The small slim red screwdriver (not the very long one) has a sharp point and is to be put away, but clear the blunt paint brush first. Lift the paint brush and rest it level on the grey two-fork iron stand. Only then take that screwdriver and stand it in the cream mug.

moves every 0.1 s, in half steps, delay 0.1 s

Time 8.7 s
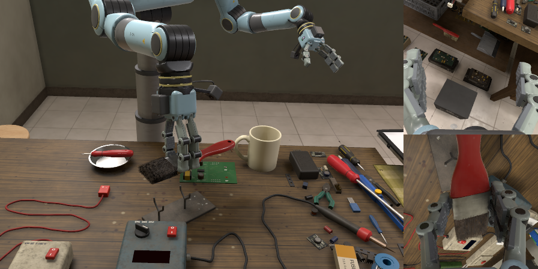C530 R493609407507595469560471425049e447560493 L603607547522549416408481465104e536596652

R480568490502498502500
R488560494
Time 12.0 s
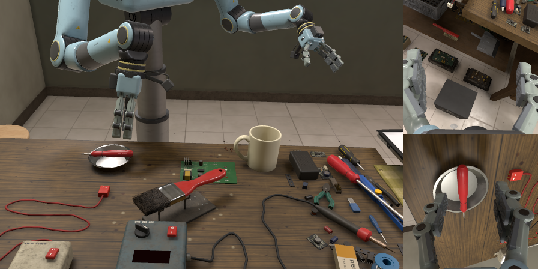C530 R455620457487595471503472404059e406594522 L603607547522549416408481465104e536596652

hold
hold
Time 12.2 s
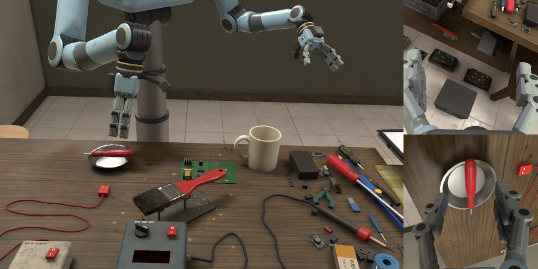C530 R454621459486595472500472404059e405594523 L603607547522549416408481465104e536596652

R496522496500500500473
R494544490
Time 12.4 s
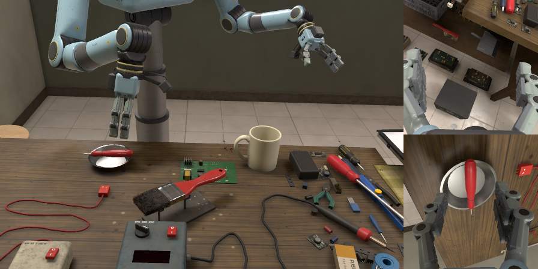C530 R454621459486595473500472404059e405594523 L603607547522549416408481465104e536596652

R494554486
R496546486
